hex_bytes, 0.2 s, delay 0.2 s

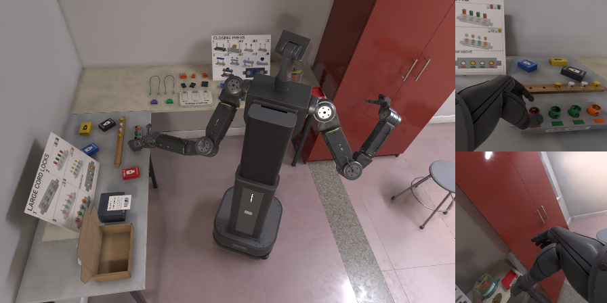R 810 943 1185, -44 32 84, 88 -1 47, 81, tips 13 -10 103, 18 89 104, 3 90 105, -11 90 102, -24 88 86. L -440 1259 1093, -25 74 62, 92 0 38, 18, tips 13 -18 105, 13 -61 106, 5 -37 62, -8 -34 55, -18 -33 49. Base. Camera 1309, 5 77 64, 100 -6 0

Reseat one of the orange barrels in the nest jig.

8008008008008008000008008008008008008008008008008008008008008008007FB80D80777D7E7899C61800800800800800800800800800800800800800800800800800800
